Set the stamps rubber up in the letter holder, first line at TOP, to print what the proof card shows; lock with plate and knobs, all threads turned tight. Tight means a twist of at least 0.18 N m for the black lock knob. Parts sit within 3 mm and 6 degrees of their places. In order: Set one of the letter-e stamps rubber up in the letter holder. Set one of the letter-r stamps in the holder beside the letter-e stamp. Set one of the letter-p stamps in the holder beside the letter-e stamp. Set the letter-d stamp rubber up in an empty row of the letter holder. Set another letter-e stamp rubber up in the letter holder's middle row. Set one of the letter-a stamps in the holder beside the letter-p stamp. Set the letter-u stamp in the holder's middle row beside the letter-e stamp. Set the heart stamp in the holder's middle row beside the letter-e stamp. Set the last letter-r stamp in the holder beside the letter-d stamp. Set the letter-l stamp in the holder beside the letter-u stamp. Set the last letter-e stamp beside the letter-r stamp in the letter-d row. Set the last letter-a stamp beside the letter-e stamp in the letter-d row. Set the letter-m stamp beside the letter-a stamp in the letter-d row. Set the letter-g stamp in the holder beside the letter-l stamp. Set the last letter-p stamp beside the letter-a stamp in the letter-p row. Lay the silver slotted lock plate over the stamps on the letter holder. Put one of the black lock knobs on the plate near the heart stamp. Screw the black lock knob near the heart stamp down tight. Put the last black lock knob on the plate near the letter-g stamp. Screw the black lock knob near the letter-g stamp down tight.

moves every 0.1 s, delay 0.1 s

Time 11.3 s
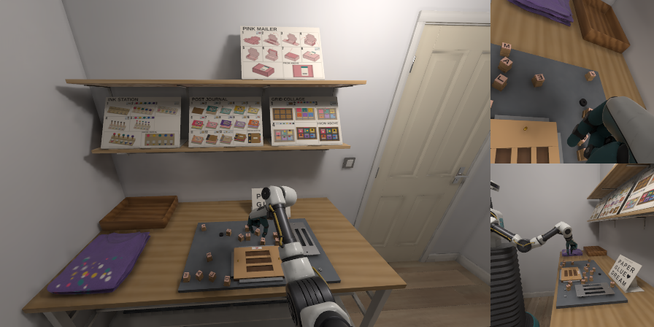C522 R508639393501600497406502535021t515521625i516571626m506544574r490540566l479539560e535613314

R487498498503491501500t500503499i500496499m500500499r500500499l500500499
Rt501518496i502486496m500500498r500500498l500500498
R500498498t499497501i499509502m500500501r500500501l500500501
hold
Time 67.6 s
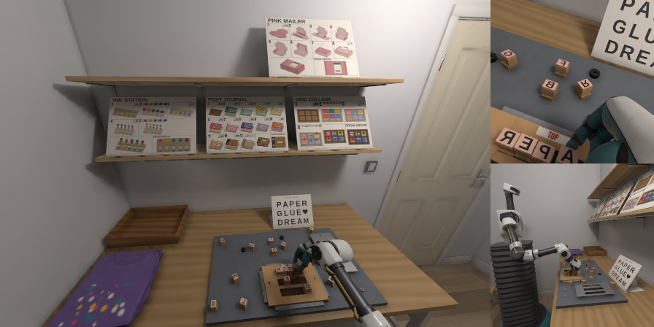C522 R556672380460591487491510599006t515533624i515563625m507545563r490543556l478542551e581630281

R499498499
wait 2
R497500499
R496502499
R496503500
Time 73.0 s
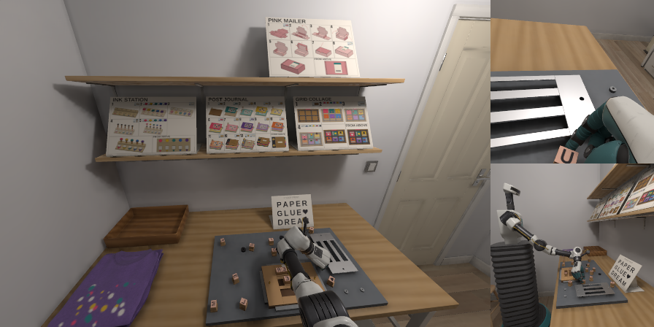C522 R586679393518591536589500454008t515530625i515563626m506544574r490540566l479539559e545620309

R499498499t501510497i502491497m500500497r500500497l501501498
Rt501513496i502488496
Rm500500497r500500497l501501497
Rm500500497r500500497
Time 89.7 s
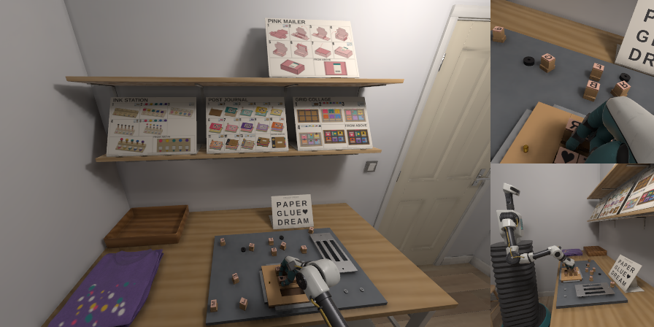C522 R538675369459591496492501600014t515527625i515567626m507545562r491542556l478542551e573639268

R499477500i499500500m500499506r499500503l500498504
R499480499t500499500i500499500m499499508r499499503l500499503
R499488499m500498505r500499507l501499505
Rm499500505r500499505
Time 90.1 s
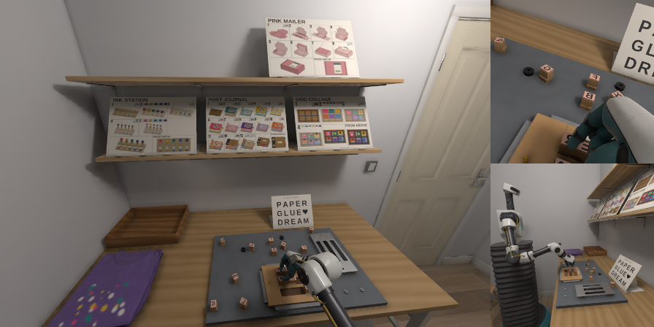C522 R538667369459591496492501600014t515527625i515568626m507543569r490541559l478540554e575638269

R499497500m500501504r500500504l500500503
R499498500r500500502l500500502
Rm500500502r500500502
Rm500500502 B500500501
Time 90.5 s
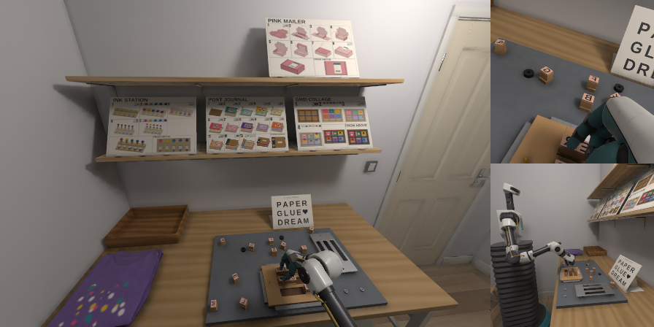C522 R538667369459591496492501600014t515527625i515567625m506544573r490541565l478540558e575638269

Rl500499501 B500496508
B499488520
B499480535
Rl501500500 B499474548
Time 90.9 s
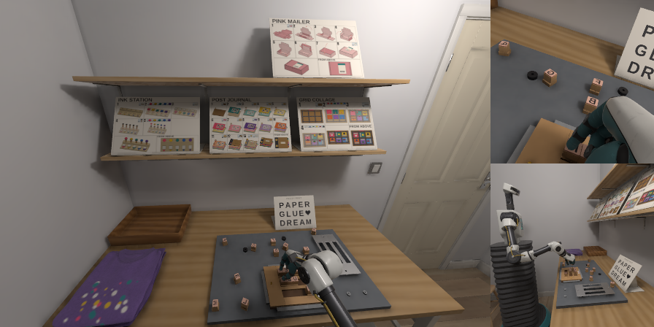C521 R539666369460591496492501600014t515527625i515567625m507543574r490540566l478539559e579637271

B500468558
B500463566
B500460572
B500460572
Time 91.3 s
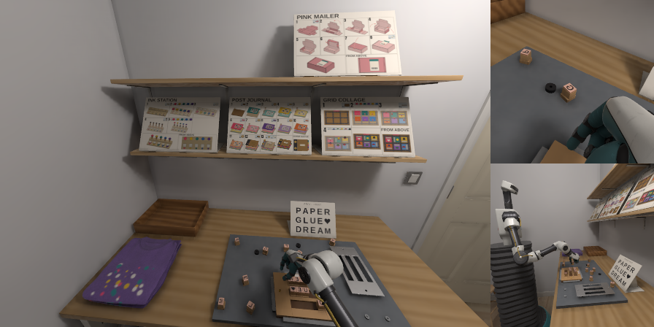C522 R539667369459591496492501600014t515527625i515567625m507543574r490541566l479539559e577637272

B500461570
B499465564
B499469557
B499475544
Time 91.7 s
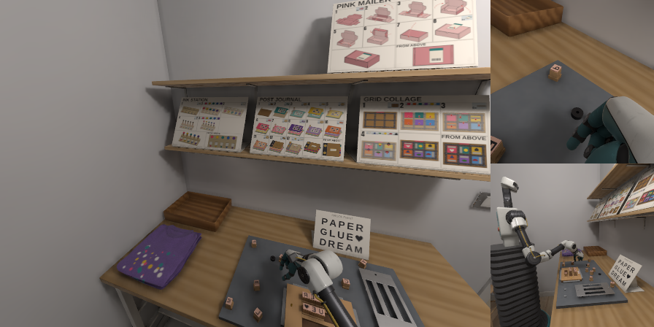C522 R538667369459591496492501600014t515527625i515567625m507543574r490541566l479539559e575638270

B500482532
B500491517
hold
hold
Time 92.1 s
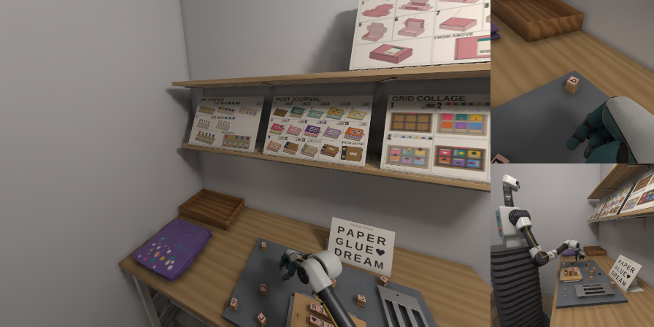C522 R537667369459591496492501600014t515527625i515567625m507543574r490541566l479539559e573638268

hold
hold
hold
hold
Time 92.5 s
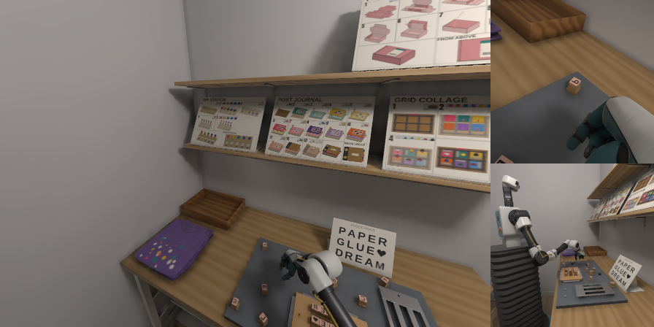C522 R538667369459591496492501600014t515527625i515567625m507543574r490541566l479539559e576638269

hold
hold
hold
R505499499500499497500t500498500i500502500
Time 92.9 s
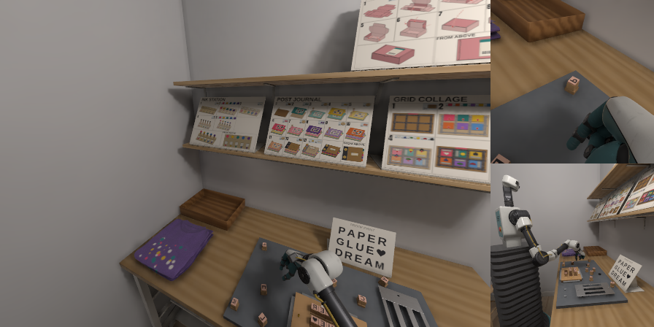C522 R538667369459591496492501600014t515527625i515567625m507543574r490541566l479539559e575638269

R515499499501497494500
R528500498501493490500
R539500497502491486500
R546500496503489483500
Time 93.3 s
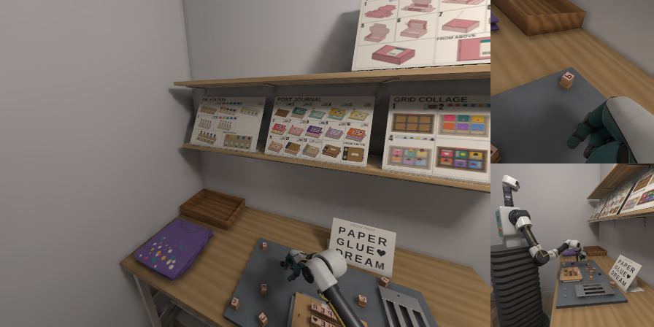C522 R548667369470595495485501599017t515525625i515569625m506544575r490541566l479539559e584633269

R550500495504488481500
R551500495505488481500
R550500496506488482500
R547500496507489483500
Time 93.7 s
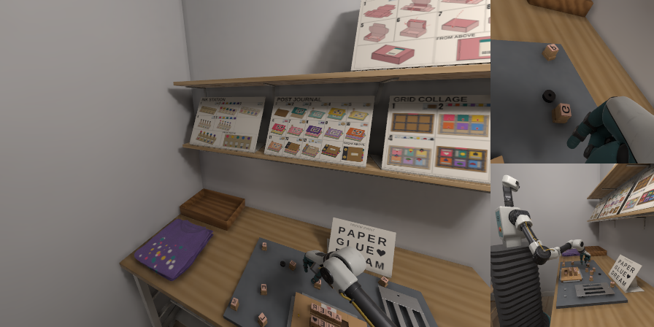C522 R571668367498600499468500595017t515525625i515569625m506544575r490541566l479539559e600621267

R543500495507490484500
R531499496505493489500
R519499498503495493500
R507499499
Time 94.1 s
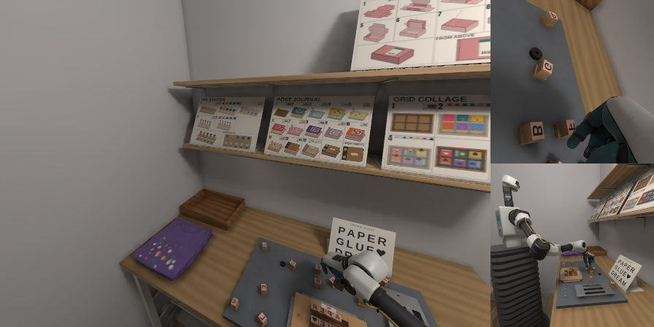C522 R588668367517598509456500590017t515525625i515569625m506544575r490541566l479539559e609611264

R501499500
hold
hold
R500507503
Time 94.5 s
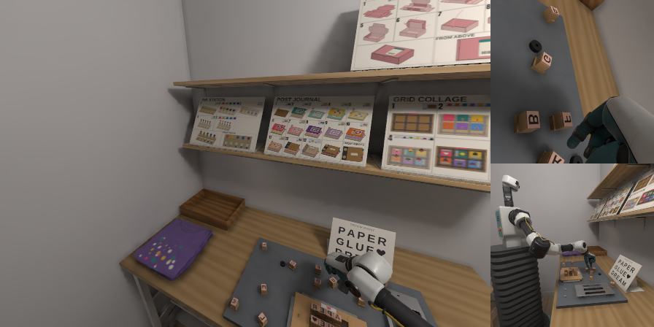C522 R589669367518598509455500589017t515525625i515569625m506544575r490541566l479539559e610610263

R502516507500501500500
R502520507
R502519505t500506500i500495500
R501513503
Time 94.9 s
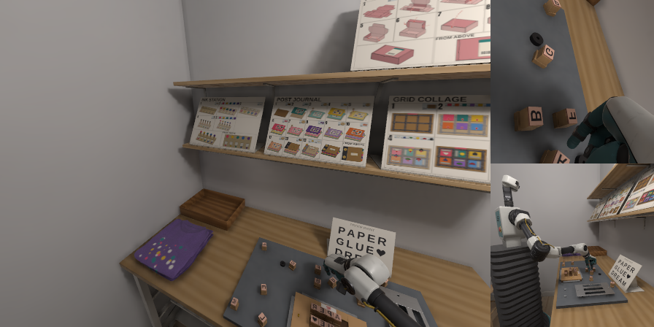C522 R590676369518598509455500589017t515525625i515569625m506544575r490541566l479539559e602619265

R500507501t500506500i500494500
R500502500t500505500i501494500
Rt500505500i501494500
Rt500502499i500497499
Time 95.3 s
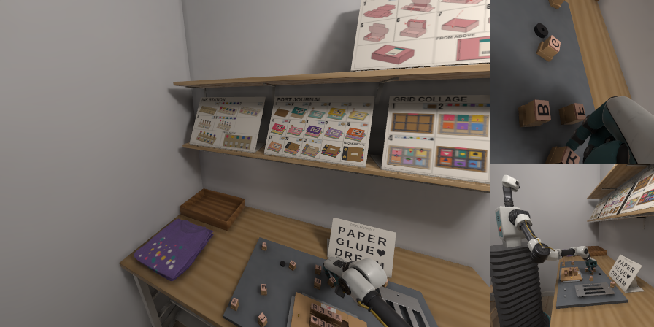C522 R591679370518598509455500589008t515531625i515563626m506544575r490541566l479539559e601621265

Rt501507497i501492497m500500498r500500499l500500499
Rt501512496i502488496m500500497r500500497l500500497
Rt501514496i502488496
Ri502488496m500500497r500500497
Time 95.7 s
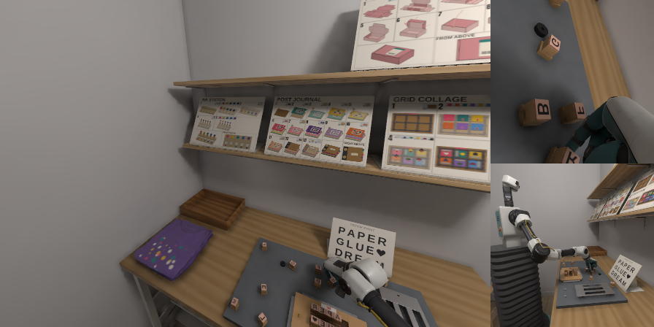C522 R591679370518598509455500589006t515531624i516562625m507544572r490540564l479539557e601621265

R499497500m500500497r500500497l501501498
R499495500m500500497l501501498
R499488500m500500497r500500497l501501498
R498480499m500500497r500500497l500500498
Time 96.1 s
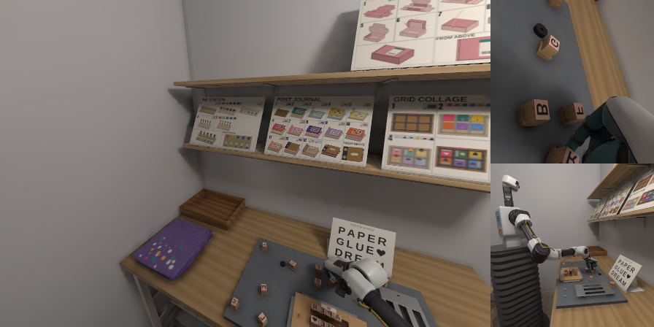C522 R591678370518598509455500589006t515532624i516562625m507544569r490540561l479540555e602619265

R496471497500496499500
R493467494499489499500m500500497r500501497l500500498
R485475487499475500500
R479487481498463500500t502513496m500500497l500501499
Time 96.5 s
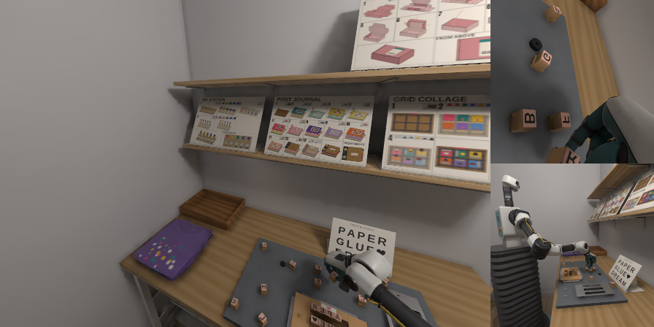C522 R589666368518598511445501583006t515532624i516562625m507544566r490541558l479540552e612605266

R478495477498458499500
R478498475499458499500m500501498r499501499l500501499
R479499471499456499500
R481498467499453498500
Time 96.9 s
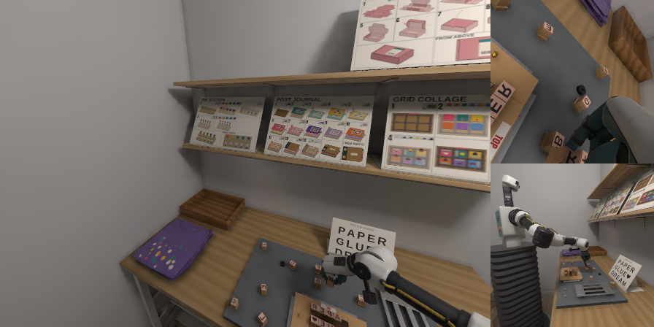C522 R580665358511598519407504537006t516532624i516562625m507545563r490542556l478541551e617593269

R483498463499450498500
R485498460499450499500
R487498456500449499500
R489499453500449499500
